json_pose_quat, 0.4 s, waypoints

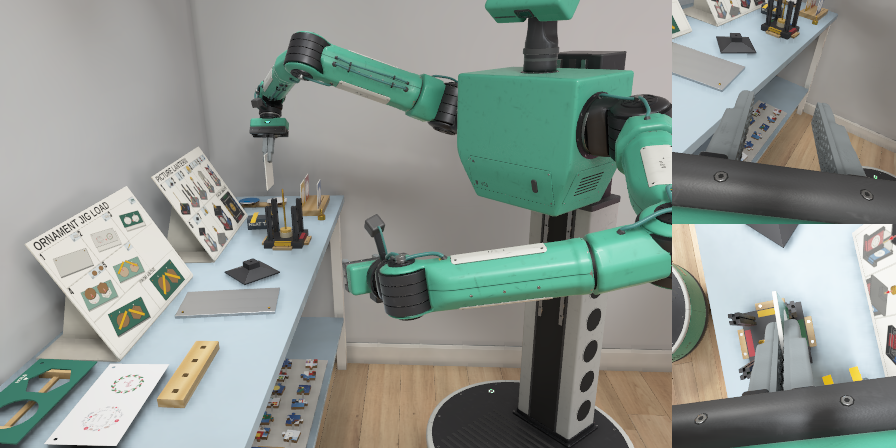R 402 -691 271, 34 36 -87, 73 -69 0, 2. L 608 61 232, -30 -93 -20, -95 31 0, 47. Base. Camera 1156 821 637, -52 -79 -33, -83 56 -5
{"right": {"position": [0.402, -0.691, 0.271], "rotation": [0.099, -0.888, -0.383, -0.234], "gripper": 0.002}, "left": {"position": [0.608, 0.061, 0.232], "rotation": [0.513, 0.456, -0.625, 0.371], "gripper": 0.047}, "base": [0.000, 0.000, 0.000]}

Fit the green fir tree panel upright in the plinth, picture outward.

{"right": {"position": [0.403, -0.691, 0.239], "rotation": [0.101, -0.884, -0.393, -0.231], "gripper": 0.000}, "left": {"position": [0.609, 0.061, 0.231], "rotation": [0.514, 0.456, -0.625, 0.371]}}
